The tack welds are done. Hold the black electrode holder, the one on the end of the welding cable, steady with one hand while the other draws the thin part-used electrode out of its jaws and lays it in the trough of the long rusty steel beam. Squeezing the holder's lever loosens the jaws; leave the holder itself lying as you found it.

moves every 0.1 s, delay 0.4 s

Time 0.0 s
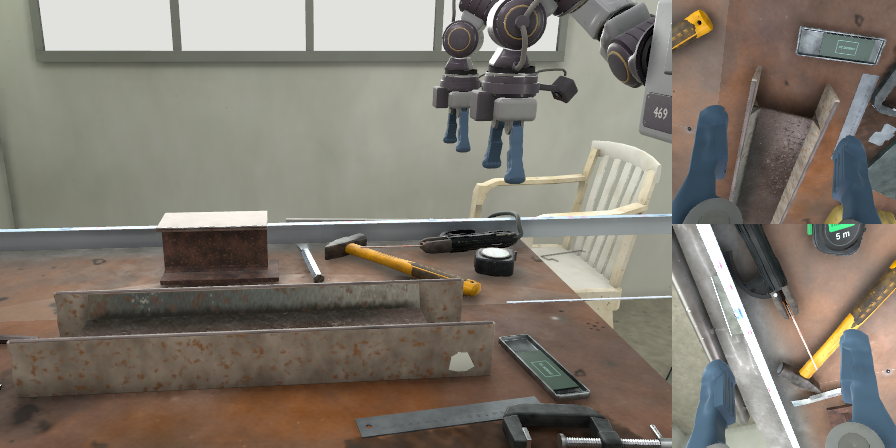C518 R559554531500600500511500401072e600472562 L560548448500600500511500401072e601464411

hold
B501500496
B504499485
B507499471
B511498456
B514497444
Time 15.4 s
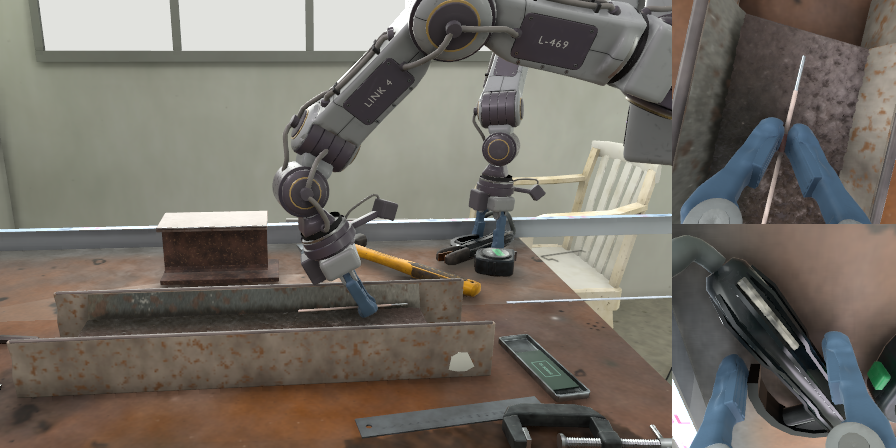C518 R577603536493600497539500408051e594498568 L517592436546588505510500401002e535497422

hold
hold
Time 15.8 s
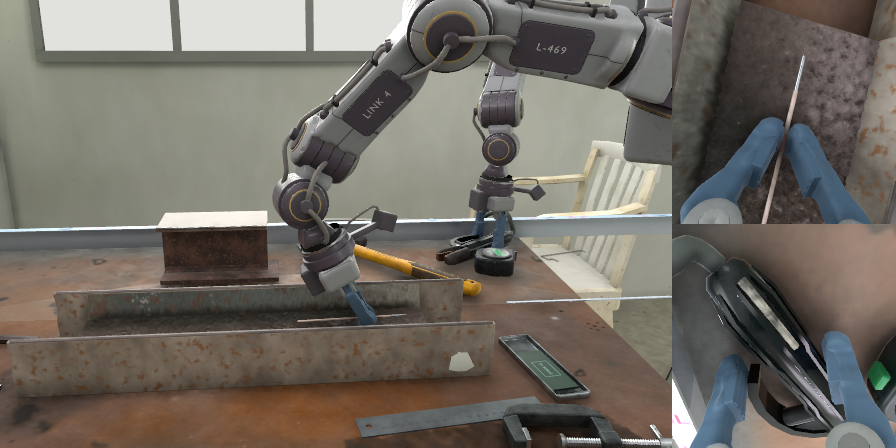C518 R577603536493600497539500408051e594498568 L517595436546589505510500401002e535500423

hold
hold
hold
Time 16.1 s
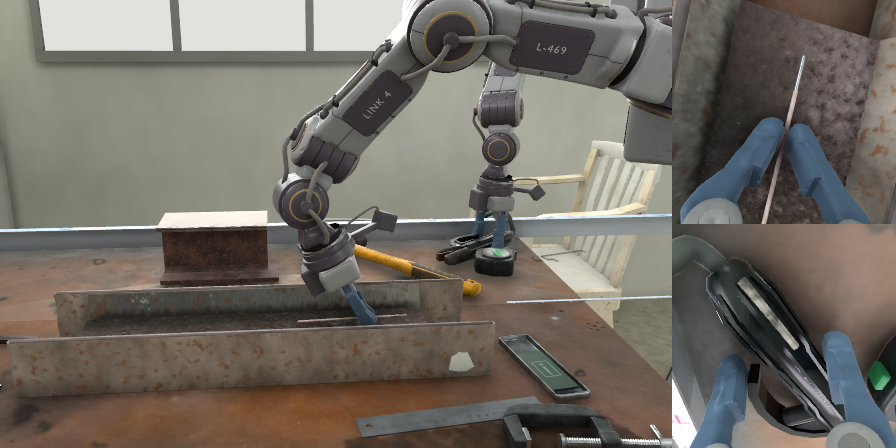C518 R577603536493600497539500408051e594498568 L517595436546589505510500401002e535500423

hold
R499500501500499499521 L500497500
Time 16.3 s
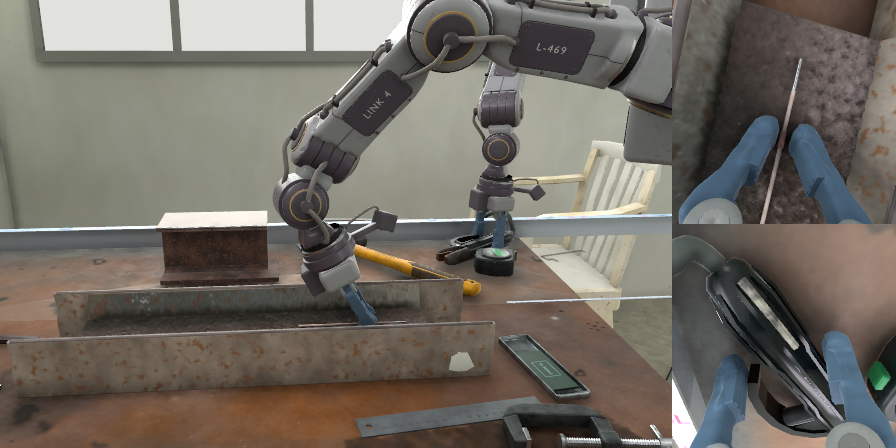C518 R577603536493600497539500408051e594498568 L517595436546589505510500401013e535500423

L500491500
R499500501500498500500 L500483500
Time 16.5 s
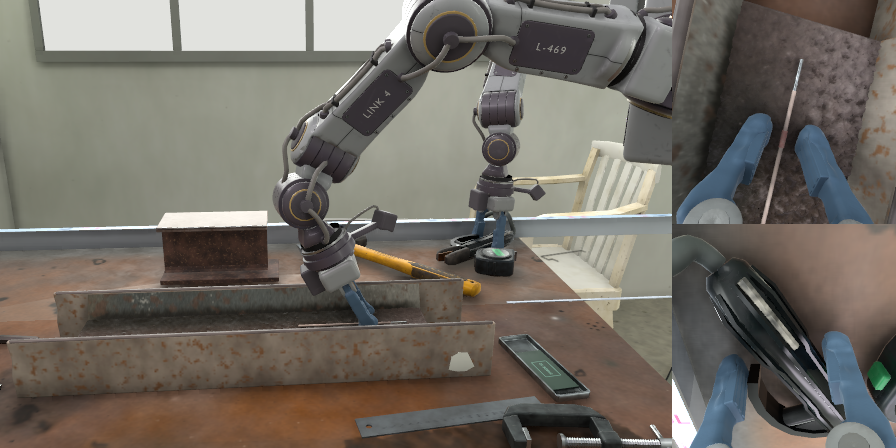C518 R577603536493600497539500408051e594498568 L517595436546589505510500401018e535500423

R500501499500496500500 L500477500
R501500499500495500500 L501471499
R501498499 L500465500
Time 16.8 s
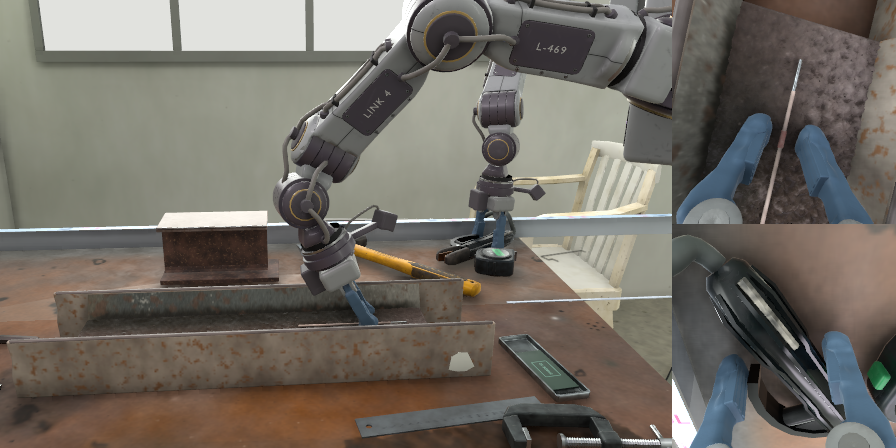C518 R577603536493600497539500408051e594498568 L517595436546589505510500401018e535500423

R503497501500498500500 L500461500
R506497502500498500500 L500459500
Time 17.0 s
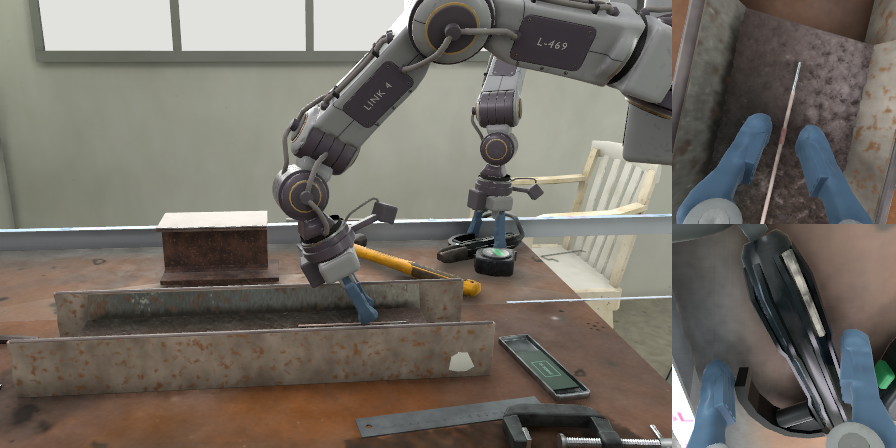C518 R577603536494600497540500408072e594498568 L516592436546589505510500401018e535498422

R511499503500497500500 L500461500
R514499504500497500500 L500465500
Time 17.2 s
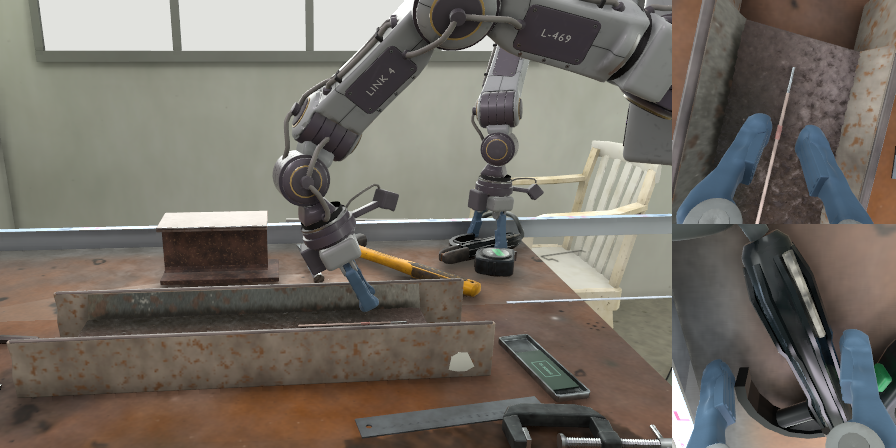C518 R577603536494600497543500410072e594498567 L517586436546589505510500401018e536494421

R512499504 L500474500
R508499502500499500500
